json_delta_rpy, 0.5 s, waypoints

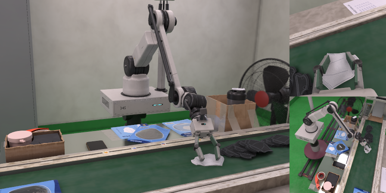R 926 -45 49, 75 -16 -64, -20 -98 0, 50. Camera 1801 -676 536, -90 37 -24, 38 92 2

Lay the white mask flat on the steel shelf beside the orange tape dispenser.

{"arm": {"position": {"x": -0.6, "y": 0.1, "z": -5.1}}}
